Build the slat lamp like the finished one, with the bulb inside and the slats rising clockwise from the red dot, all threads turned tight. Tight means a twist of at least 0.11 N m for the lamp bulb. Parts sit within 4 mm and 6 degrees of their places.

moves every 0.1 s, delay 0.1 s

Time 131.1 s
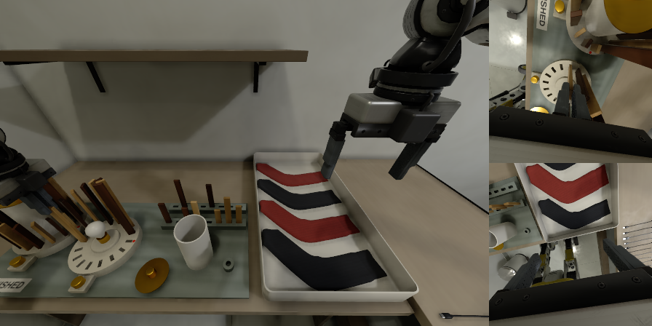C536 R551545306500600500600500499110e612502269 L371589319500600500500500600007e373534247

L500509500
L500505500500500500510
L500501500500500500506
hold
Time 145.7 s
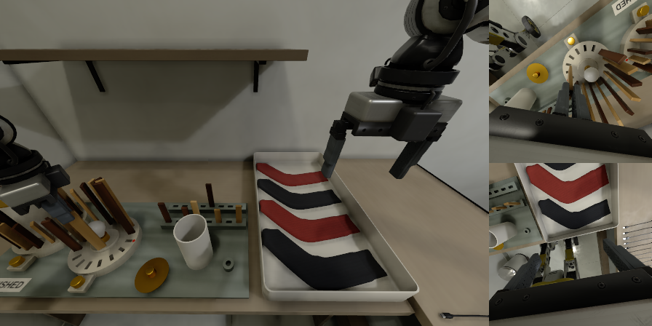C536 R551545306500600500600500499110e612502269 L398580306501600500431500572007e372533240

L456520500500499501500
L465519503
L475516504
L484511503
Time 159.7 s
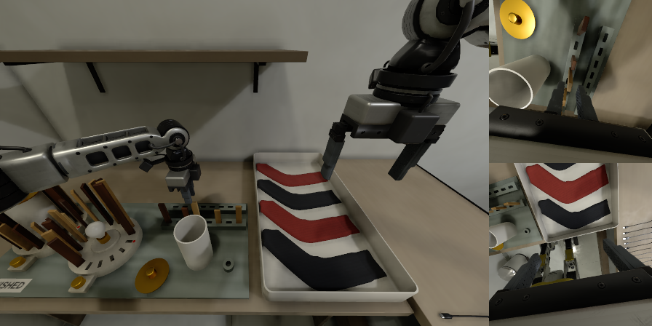C536 R551546306500600500600500499110e612503269 L458597338499600500500500600022e403540292

hold
hold
L500507499
L500514499
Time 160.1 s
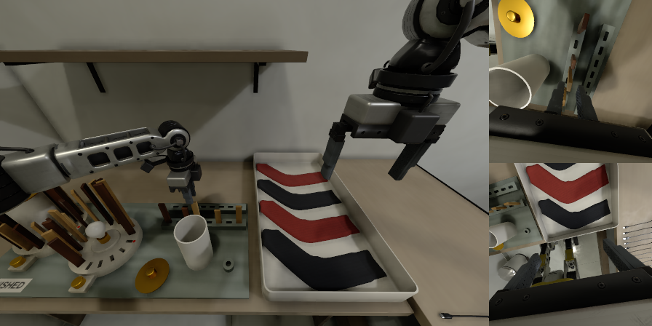C536 R551546306500600500600500499110e612503269 L458598338500600500500500600022e403541292

L499516499
L500513500
L500508499
hold
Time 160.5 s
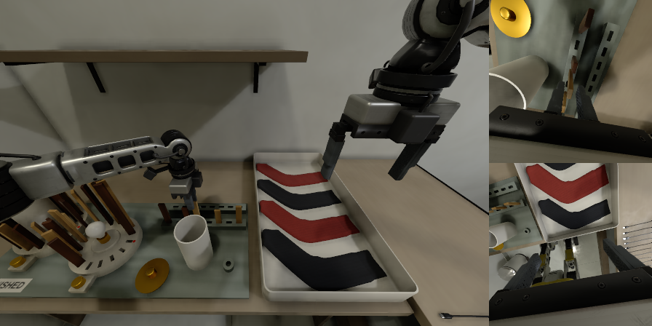C536 R551546306500600500600500499110e612503269 L458604338500600500500500600022e403543291

hold
L500500500501500500478
hold
hold
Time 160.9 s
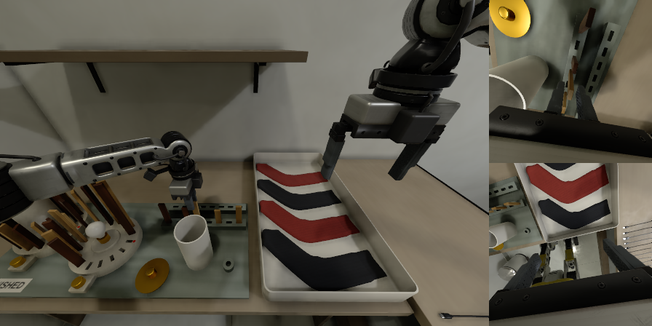C536 R551546306500600500600500499110e612503269 L458604338500600501500499600009e403543291

hold
L500498501
L500488501
L500478500
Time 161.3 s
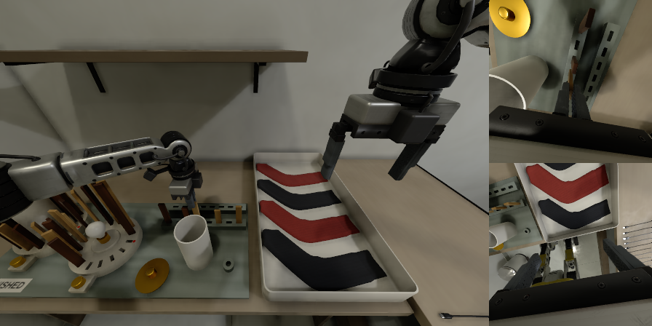C536 R551546306500600500600500499110e612503269 L458604338500600500500500600007e403543291

L500478497500498500500
L500483494500494500500
L498489490499489500500
L496492486499485500500
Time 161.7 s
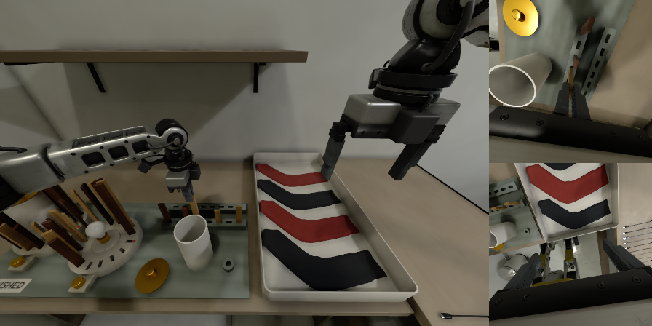C536 R551546306500600500600500499110e612503269 L458595336500600501494499600007e402540291

L494495485500483500500
L493496486500482500500
L490498487500481500500
L487499488500481500500
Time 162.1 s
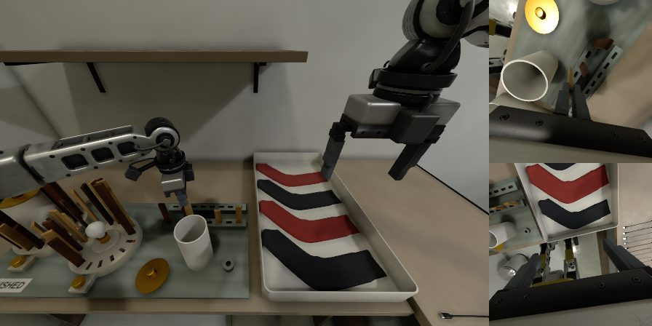C536 R551546306500600500600500499110e612503269 L455593330500600500469500595007e398539288

L485499489500481500500
L483499489499481500500
L482499489499481500500
L481499489500481500500
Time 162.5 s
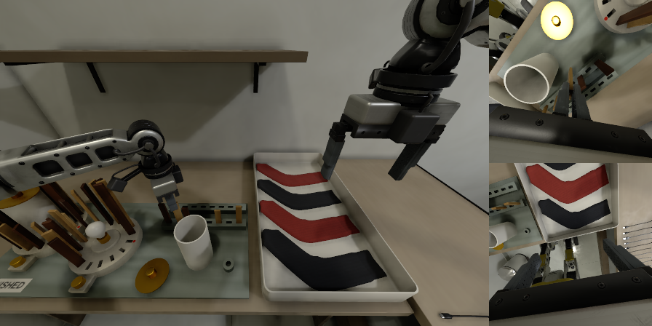C536 R551546306500600500600500499110e612503269 L449593325500600500443500582007e392539282

L480498489500481500500
L479498490500481500500
L478499490499481501500
L478500489499481501500
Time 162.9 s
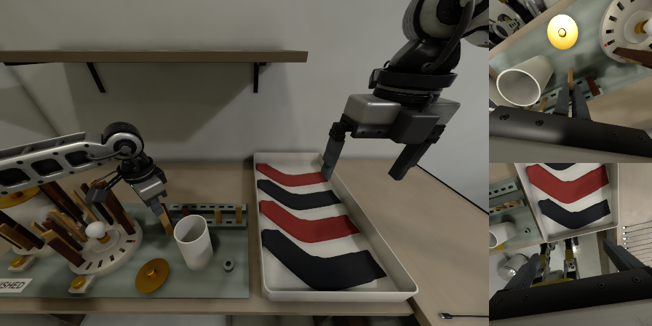C536 R551546306500600500600500499110e612503269 L440592321500600500422500563007e386539275

L477500489500481500500
L477499489500481500500
L476499489500481500500
L476500489500482500500
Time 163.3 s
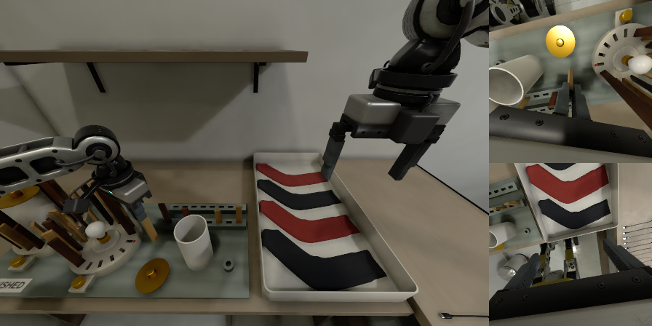C536 R551546306500600500600500499110e612503269 L430592316500600500408500539007e380538266

L476500490500483500500
L475500490500484500500
L469501488500486500500
L461502485500488500500
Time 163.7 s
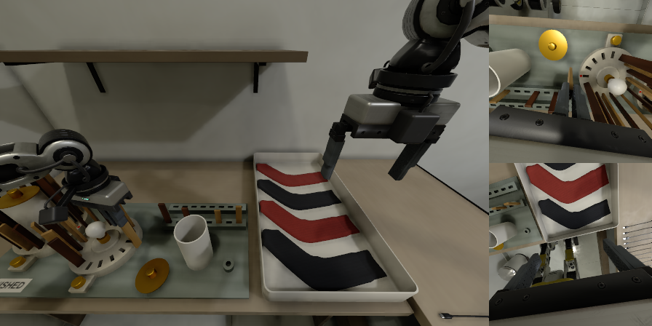C536 R551546306500600500600500499110e612503269 L420592311500600500401500515007e376537256

L454504483500490500500
L451505483500492500500
L456506485500495501500
L464506489
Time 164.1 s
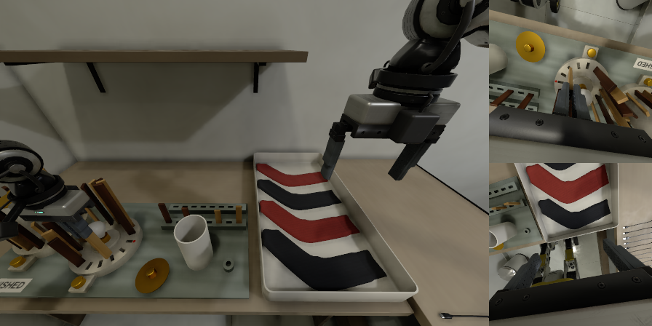C536 R551546306500600500600500499110e612503269 L400593304500600500400500500007e372534240

L474506492
L482504495
L491502497e500502495
Le499503498
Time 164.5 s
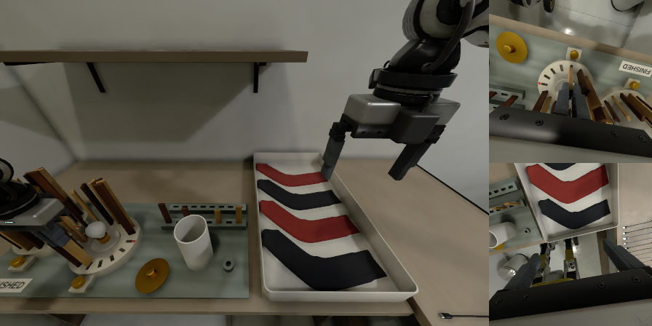C536 R551546306500600500600500499110e612503269 L390595301499600500400499500007e371533232

hold
hold
L501501498
L501502497
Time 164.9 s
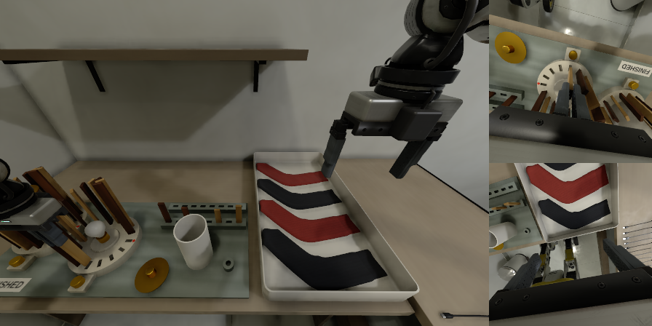C536 R551545306500600500600500499110e612502269 L390595301499600500400499500007e371533231

L501503497
L501504499
L500506500
L500507500
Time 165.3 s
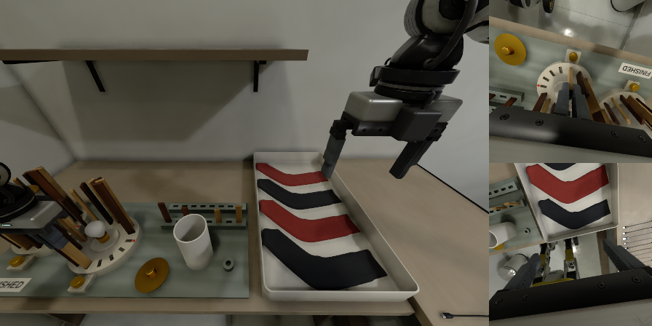C536 R551545306500600500600500499110e612502269 L390596300499600500400499500007e371532231

L500505500
hold
hold
hold
L500505500
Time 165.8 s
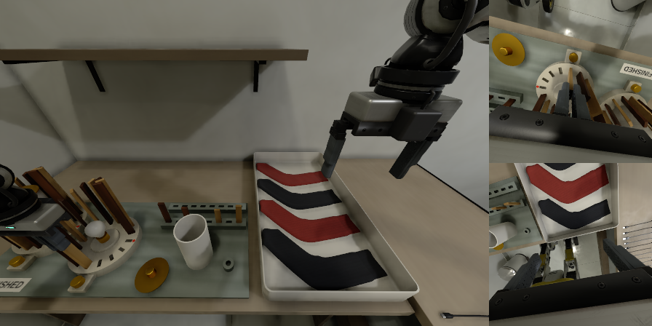C536 R551545306500600500600500499110e612502269 L390598300499600500400499500007e371533231

L500509500
L500508500
L500503500500500499510
L500501500500500499506
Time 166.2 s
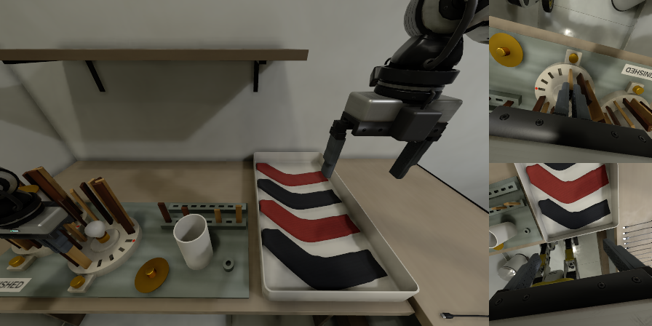C536 R551545306500600500600500499110e612502269 L390601300499600500400499500007e371533231

L500500500500500500500
hold
L500498500
L500487500
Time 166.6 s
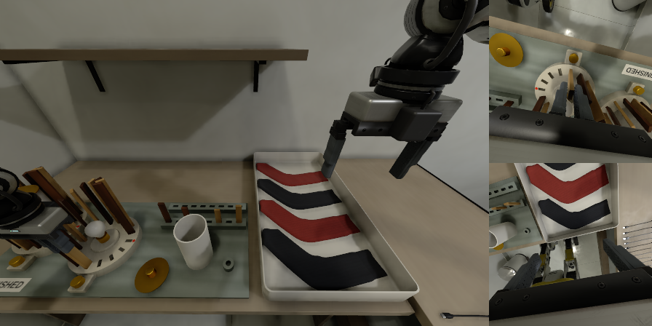C536 R551545306500600500600500499110e612502269 L390601300500600500400500500013e371533231

L501477501
L504476503500503500500
L508482505500506500500
L515487509500511500500
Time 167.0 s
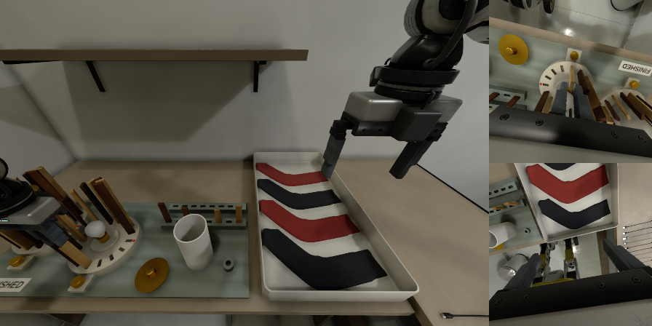C536 R551545306500600500600500499110e612502269 L391592301500600500400500503013e371532231

L520490513500515500509
L521493514500517500500
L520495513499518500500
L519496512499519500500e502501520
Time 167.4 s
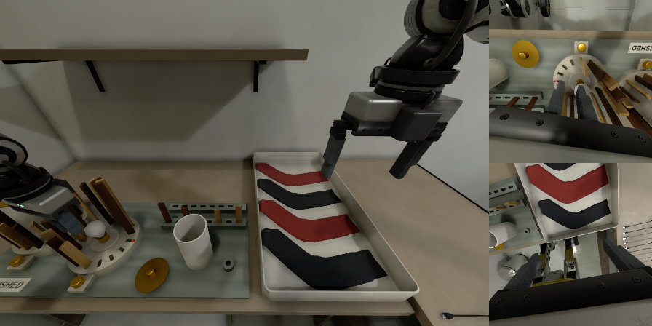C536 R551545306500600500600500499110e612502269 L399589306500600500403500525022e372534238

L519496513500519500500e503499520
L518497513500519500500e503500520
L518498513500520500500e503502519
L517498513500520500500e504501519
